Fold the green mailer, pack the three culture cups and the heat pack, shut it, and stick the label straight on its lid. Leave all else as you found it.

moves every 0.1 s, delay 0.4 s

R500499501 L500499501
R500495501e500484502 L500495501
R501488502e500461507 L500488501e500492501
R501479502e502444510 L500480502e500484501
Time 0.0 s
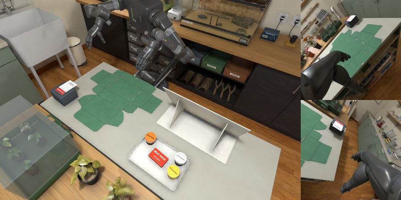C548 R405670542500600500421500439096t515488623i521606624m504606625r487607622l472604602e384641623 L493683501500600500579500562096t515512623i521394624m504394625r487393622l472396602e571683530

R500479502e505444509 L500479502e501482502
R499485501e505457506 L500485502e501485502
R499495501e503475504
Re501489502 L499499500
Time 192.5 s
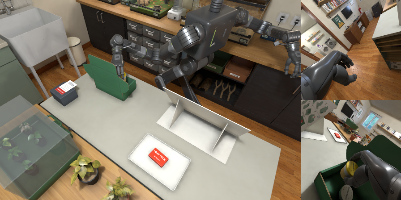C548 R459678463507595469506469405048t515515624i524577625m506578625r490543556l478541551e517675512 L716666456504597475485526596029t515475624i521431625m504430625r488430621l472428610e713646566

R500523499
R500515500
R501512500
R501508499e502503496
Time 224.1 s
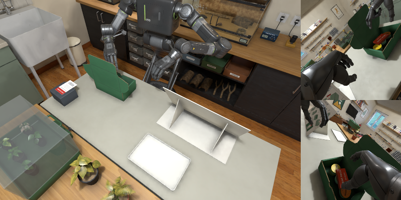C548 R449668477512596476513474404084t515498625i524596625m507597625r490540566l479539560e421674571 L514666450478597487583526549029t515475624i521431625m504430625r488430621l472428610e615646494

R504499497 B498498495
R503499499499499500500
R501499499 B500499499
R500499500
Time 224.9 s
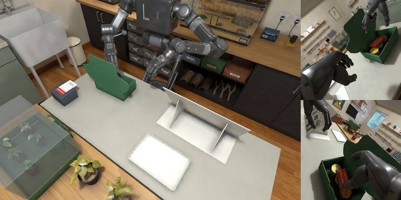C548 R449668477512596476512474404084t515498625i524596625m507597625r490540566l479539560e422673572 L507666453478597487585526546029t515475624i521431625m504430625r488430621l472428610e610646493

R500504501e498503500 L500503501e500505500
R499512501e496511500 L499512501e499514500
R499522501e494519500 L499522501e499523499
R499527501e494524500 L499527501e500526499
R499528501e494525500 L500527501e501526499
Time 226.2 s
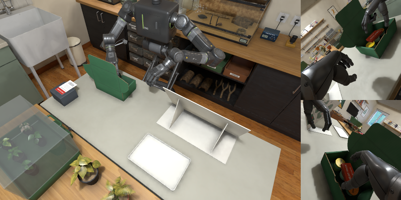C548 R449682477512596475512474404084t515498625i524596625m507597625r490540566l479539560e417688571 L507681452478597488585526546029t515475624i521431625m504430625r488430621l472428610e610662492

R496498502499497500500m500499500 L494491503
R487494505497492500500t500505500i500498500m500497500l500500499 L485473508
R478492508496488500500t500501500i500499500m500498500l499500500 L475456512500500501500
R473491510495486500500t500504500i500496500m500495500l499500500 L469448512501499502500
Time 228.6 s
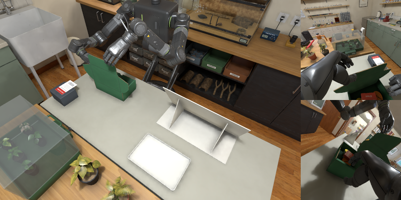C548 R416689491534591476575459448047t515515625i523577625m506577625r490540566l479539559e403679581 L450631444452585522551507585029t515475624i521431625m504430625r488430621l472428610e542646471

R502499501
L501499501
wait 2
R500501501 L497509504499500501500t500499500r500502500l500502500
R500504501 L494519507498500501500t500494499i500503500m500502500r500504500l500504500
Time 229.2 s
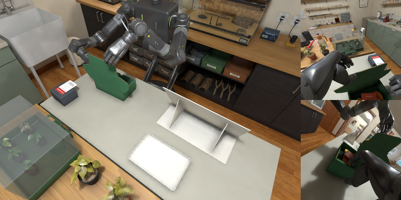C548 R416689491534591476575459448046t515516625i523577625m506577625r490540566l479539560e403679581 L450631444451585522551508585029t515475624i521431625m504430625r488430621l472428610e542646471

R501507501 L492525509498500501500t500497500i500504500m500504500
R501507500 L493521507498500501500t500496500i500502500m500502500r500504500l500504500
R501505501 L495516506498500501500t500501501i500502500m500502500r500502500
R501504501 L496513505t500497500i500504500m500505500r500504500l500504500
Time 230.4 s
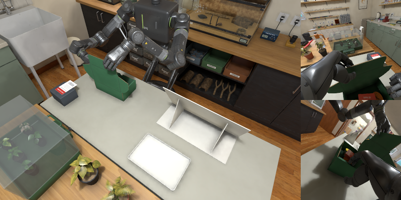C548 R416692491534591476575458448047t515516625i523578625m507579625r490540566l479539560e404680582 L445644448450585519551511585011t515465623i521440625m504438625r488441622l472440610e543656473

Ri500499500m499497501 Lt500496500i500504500m500505500r500504500
Lt500496500i500505500m500505500
Rm499497501 Lt500498499i500502499m500500499l500502500
Lt501491497i500504498m500501499r500502499
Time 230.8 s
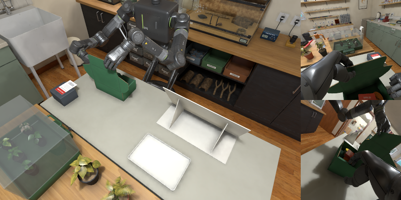C548 R416692491534591476575458448047t515516625i523578625m507579625r490540566l479539560e404680581 L445644448450585519551511585003t515463624i521445625m504445625r487447622l472446610e543656473

Rm499497501 Lt502485494i499507497m500502498r500503499
Rm499496500 L501499501499500501500t502483494i499508497
Ri501499500 L503499503494500504500m500504498r501503499l501502499
L505500506489500507500i500509496r501504498
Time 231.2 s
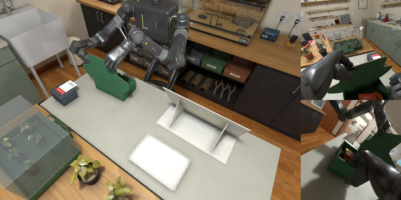C548 R416692491534591476575458448047t515516625i523578625m506578626r490540566l479539560e404680581 L445644448450585519551511585000t515462624i521447625m504447625r487448622l472448610e543656473

L507501510482500511500
Rm500496500 L509502514477500514500t501485494
L510504516475500515500r500502499l500501500e531534512
Ri499500500 L510507516475500515500e530535516
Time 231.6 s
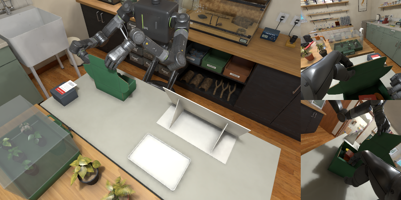C548 R416692491534591476575458448046t515516625i524577625m506578626r490540566l479539560e404680581 L446644448446583513551520584000t516460624i521447625m504447624r487449622l472449609e545659473

L509509515477500514500e527536520
L508512514478500513500i498513495e523537525
L507515512481500512500e519536527
L506518510483500510500t498488495
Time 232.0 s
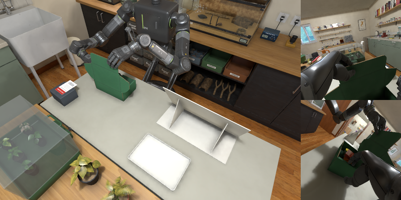C548 R416692491534591476575458448046t515516625i524577625m506578626r490540566l479539560e404680581 L448645452433574491545550574000t516459624i522445626m504448624r487450621l472449609e553668476

L504521508487500508500
L503523506490499505500t498492497i499510497
Rm500496500 L503523505495499503500t499498500i500504499m500502500r500501500
Ri500501500m500497499 L503522504498499501500t500503501i500500499m500500499r500501499l501500500
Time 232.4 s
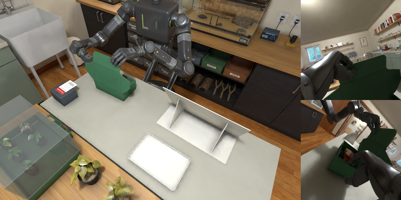C548 R416692491534591476575458448046t515516625i523577625m506577626r490540566l479539560e404680581 L452647458420553471532578553000t517458623i521444626m504447624r487450621l472449609e564684487

L503519504t499503500i500499499m500500499r500500499l500499500
L503515505t499500500i500501500m500501499r500501499l500501500
Ri501500500m500496500 L502515504t499500500i500501500m500501500r501500500l500500499
L501516502t500504500i500498500m500497500r500497500l500498500
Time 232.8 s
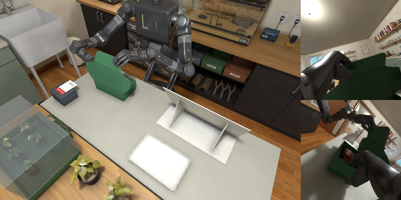C548 R416692491534591476575458448046t515516625i523577625m506577625r490540566l479539560e404680581 L454652461417545466528585545000t518458623i522442626m504446625r487448622l472448610e568692495

L500520500502500499500t499511501i499492499m500490500r500486501l501489500
L500521499t499507501i499497499m501494500r500490500l500487500
L500520498502499499500t499508501i499493499m500493501r501490500l501490499
L500517498503500498500t499504500r501497500l500493499
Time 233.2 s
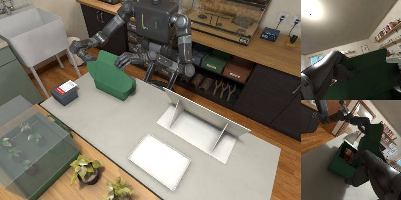C548 R416692491534591476575458448046t515516625i524577625m506578625r490540566l479539560e404680581 L455658463417545466527585545002t517460623i522442626m504445625r487447621l472447609e569695499

L503513499504501495500t499506500i500494499m500495500r500495500l500494500
Rm501496500 L508506501504504491500t499504500m500497499r500497500
L518499503505507486500i500500499
R500502500i499500500 L527492505506511482500
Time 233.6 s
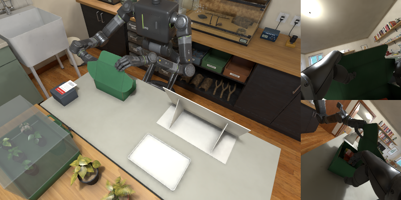C548 R416692491534591475575458448046t515516625i524577625m506578625r490540566l479539560e404680581 L455663464418546466528584546022t516470624i521432625m504434626r487435622l473434609e571697502

R499497501 L532490503507513482500i500503499m501501499
R498491502t500501500m500498500 L531492499509514484500i500498500m500500499r500501500l499501500
R495486504502502499500t500506499i500497500m500496499l500500499 L527495493510513489500t500495499i500502500m500501499e541432480
R494483505501504497500t500509499i500496500m499496499r500501498l500500497 L524497487510512494500t501489498i500505500m500503500
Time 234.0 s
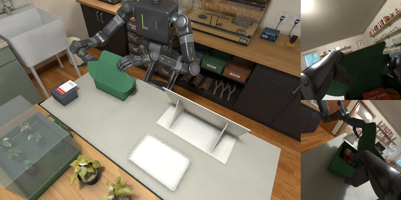C548 R416692491534591475575458448047t515516625i524577625m507578625r490540566l479539560e404680581 L461663466424561475546576547030t515474624i521427625m504430625r487432622l473430609e581684491

R493484505502506496500t499500500i500499500m499500500r500500501l501500500 L521499484511512497500t501484496i500510499m500504500l500501500
R493485504502507495500t500499500i500499500m500500501r500500501l500500501 L519499483510511498500
R490486504503510493500 L517498482509509499500t501491497i500508498m500504499r500502500l500502500e512474499
R488487505503513491500m500499500 L514498484509507500500t499514504i500502501m500499501r500499500l500499500e505493501
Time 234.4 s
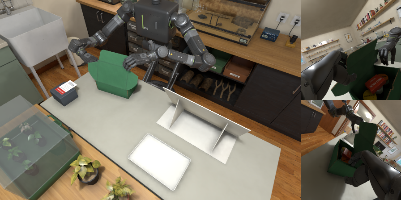C548 R414688492534591476573458445039t515521624i523575625m507575625r490540565l479539559e402679582 L472661464433574496565562545026t515469623i521426625m504431624r487433622l472431609e597659482

R487487506503516490500t500501500i500498500m500498500 L513499486509508500500i500501501r500499500l500499500e500507502
R485484507504519488500t500503500m500497499 L514498485509509500500r500499500
R483484507506522485500t500501500m500498500 L515499483510510501500
R482483506507524483500t500502500i500499500m500498500 L514499482511510501500t500501500
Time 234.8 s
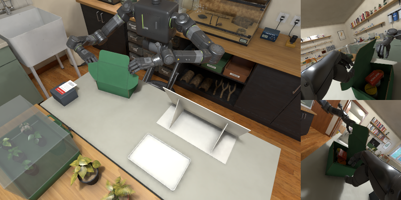C548 R411683493539588475561455435040t515520624i523574625m506575626r490540566l478539560e401679585 L479662458434574513571555544009t516459621i521434624m504435624r487434622l472432609e602648481

R483483505507525482500t500507499i500496499m500496499r500500498l501500498 L511499483512509500500m500501500
R485484503507525481500t500499500i501500500m500499500r499500500l501500500 L508499483512507498500
R487486500508525481500t500504500i500498500m500497500r500500499l500500499 L505499483513504497500
R490487495509524480500t500499501i500500501m500499501r500500501l500500501 L502500482515499496500
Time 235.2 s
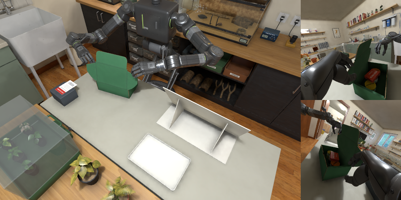C548 R405677495547582469531451419036t515522624i523573625m506572625r490540566l478539560e400680593 L484661452437571531576550542025t515473625i521434625m504433625r487433622l472431609e600653482

R491487491510523480500t500502500i500499500m500499500 L499501481516494496500
R492488487511521480500t500507499i500496500m500496499r500500499l500500499 L496503479517488495500
R490489484512521480500t500501500i500499500m500499500r500500501l501500500 L493504477518483495500
R489491482512519481500t500504499i500497499m500498499r500500499 L492504477517478494500e500486496
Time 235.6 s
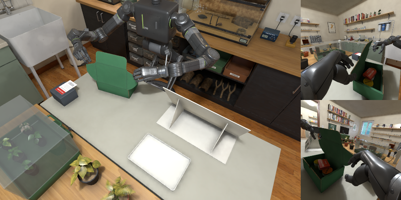C548 R399671495555573460490458410030t515525624i524571625m506569625r490540565l479539559e400681600 L487661445441566547580539545024t515473624i521434625m504434625r487433622l472431609e594655479

R489493481512517482500t500499501i500498500m500500501r500500501l500500501 L491504477516475493500e503481496
R490495481511514484500t500502500i500498500m500499500 L490503479515473492500
R490496482509511486500t500507498i499497499m500497499r500500498l500500498 L490503481513474492500
R493498488506507490500t500499500i500499500m500499500r499500500l501500500 L493500488509481495500
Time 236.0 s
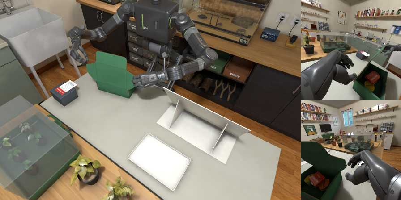C548 R396667488562564454457479413025t515528624i524568625m506567625r490540566l479539559e398679598 L484663436435558549570520568024t515473624i521434625m504434625r487433622l472431609e592652477

Rr500500501 L497499495
Ri501501501m500501501r500500501l500500501
Rm500501500
hold
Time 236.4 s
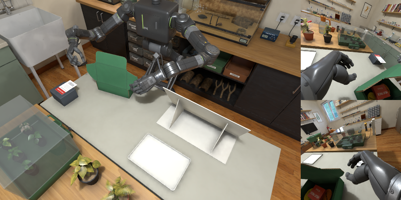C548 R392665482566558452442498419018t515532623i523565625m506565624r490540565l479539559e397676592 L480664429428558538548502588024t515473624i521434625m504434625r487433622l472431609e592646475

hold
R500499501
L500499502
hold
L500499502
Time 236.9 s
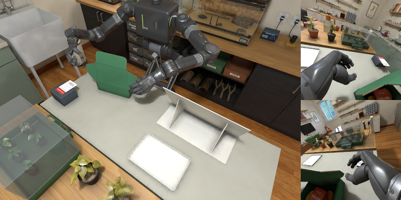C548 R392665481566557451441500419023t515528624i524566625m506566625r490540566l479539559e397675590 L480664428426557536544500590024t515473624i521434625m504434625r487433622l472431609e592644475

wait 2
R503500507494492506500 L502491501499500498500
R506502513489484512500t500499500i500501500 L503483501497500497500
R507504516485478516500 L504477502496499497500
R508504516485478516500 L503477504496499497500t500501500i500499500m500499500
R510504515486477517500 L503477504495499497500
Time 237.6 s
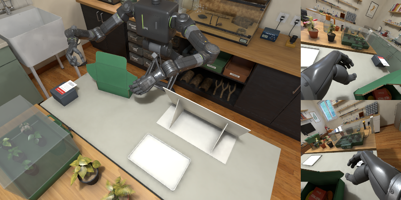C548 R392665482566558452443497418024t515528624i524566625m506566625r490540566l479539559e397676591 L480664428427558536544500590024t515473624i521434625m504434625r487433622l472431609e592643475

R510505514487477517500m500501500 L503478505495499496500r500499500
R511504512488477517500 L503478506495498496500
R511505511489477517500 L502478508495498495500
R512506509491476517500 L501477509494498495500
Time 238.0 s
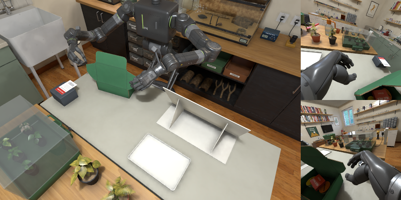C548 R395667488566564460473471408025t515527624i524567625m506566625r490540566l479539559e399678593 L481655429429563532543503590025t515473625i521433625m504433626r487433622l472431609e593639475

R514508508493474517500 L499476512494498495500
R516507506494473516500 L495476516494497495500e496483498
R518508504495473515500 L491477520494496494500
R521508503496473515500 L487476525493495494500
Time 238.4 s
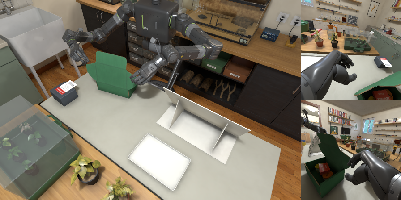C548 R399670492561573470510456411025t515527624i524567625m506567625r490540566l479539559e399678589 L482647431432569525541507591026t515474625i521433625m504433626r487432622l472431609e594634475

R523510502497473515500 L483476529493495493500
R526510500497474515500 L479476532493495493500
R527511499497475516500 L475477535492494492500
R527513497496478517500 L472480536492494492500
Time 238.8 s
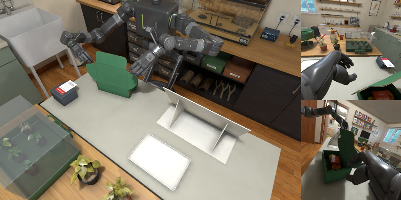C548 R406674494553584486550456425025t515527624i524567625m506567625r490540566l479539559e399673581 L479639437437576516537512592026t515474625i521433625m504433626r487432622l472431609e592628474

R526514496496482517500 L470484537491496492500e458474493
R525515495495487516500 L470491533492498492500
R524515495496491516500 L470496530492499492500
R518516496497495513500 L470501527493499493500
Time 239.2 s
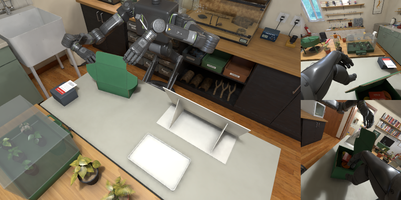C548 R414679494539592496577466446025t515527624i524567625m506567625r490540566l479539559e400670574 L472632448443582504532517593026t515474625i521433625m504433626r487432622l472431609e584623471

R511516497498498508500t500501500i500498500m500498500 L469504525493500494500
R505519499t500504499i499497499 L469508524493500494500
R502521500499500501500t500502500i500498500 L469510523493500495500e460491504
R501519501t500504499i500498499m500499499 L474511518494500496500
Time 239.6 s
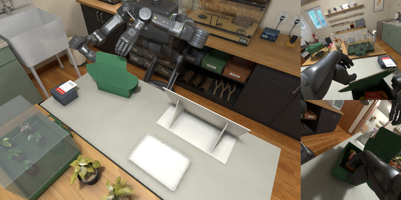C548 R424686492516599496591484462025t515527624i524567625m506567625r490540566l479539559e403671569 L459629461453588492531525592026t515474625i521433625m504433626r487432622l472431609e564613469

R501514501t501510498i499495499m500495498r500501498l500500498 L480509512496500497500
R501507501t500502500i500496500m500496500r500500501l501500500 L490506507
Rt500501501i500498501m500497501r500500501l500500501
Rt499494501i501498501m500498501
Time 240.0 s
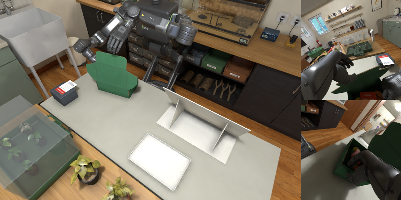C548 R424694491513599495592486463020t515530624i524564625m506565625r490540566l479539559e405674571 L447633469459590484533531589026t515474625i521433625m504433626r487432622l472431609e549610471

Ri500496501m500496501
Ri500495500m500496500
Ri500494499m500495500
Ri500493500m500495500
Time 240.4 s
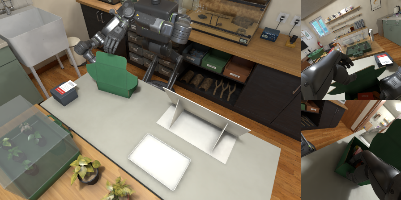C548 R425696491513599495592486463014t515532624i524561625m506561625r490540566l478539560e405675571 L444635471461590483534532589026t515474625i521433625m504433626r487432622l472431609e545610471

Ri500499500m500497500
Rt501512497i498494497m500495497r500500498l501500499
Rt503524492i497489493m499490494r500500497l501500497
Rt504533486i496484491m499486491r500500497
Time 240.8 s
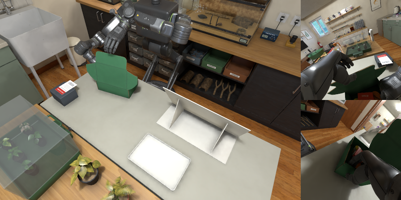C548 R425696491513599495592486463013t515529624i524556626m506557625r490540566l478539560e405675571 L444635470461590483534532589026t515474625i521433625m504433626r487432622l472431609e545610471

Rt504529487r500500497l501500497
Rt504529487i496484492m498486492r500500497l501501497
Rt503529487r500500497
Ri497483492m497485492r500500497l500500498
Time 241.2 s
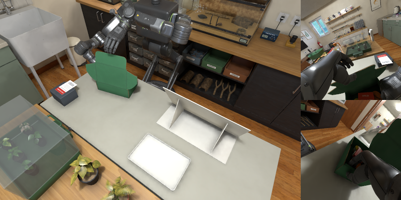C548 R424696491513599495592486463004t515535623i524553625m507554624r490540564l479539558e405675571 L444635470461590483534531589026t515474625i521433625m504433626r487432622l472431609e545610471

Rr500500497l500500498
hold
Ri494485493r500501498l500501498
hold
